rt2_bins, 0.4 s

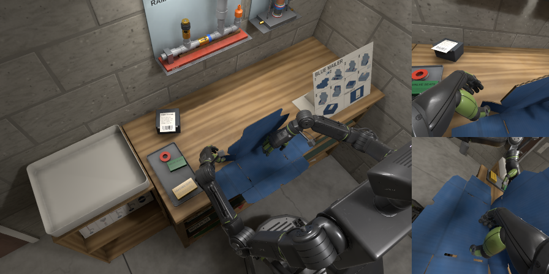R 437 -60 838, 0 -1 -100, 22 98 -1, 61, tips 15 12 125, 21 88 126, 4 88 125, -12 88 122, -28 90 109. L 550 188 869, -2 -69 -72, -100 -5 7, 42, tips 15 -17 124, 21 -74 125, 4 -74 125, -12 -75 122, -28 -76 109. Base. Camera 98 551 1990, 43 -28 -86, -53 -85 0

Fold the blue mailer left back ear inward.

0 137 144 101 129 129 151 83 128 129 129 128 128 128 128 127 128 128 128 128 128 128 128 160 109 110 132 120 119 133 128 130 128 128 125 128 128 125 128 128 125 128 128 125 128 128 128 128
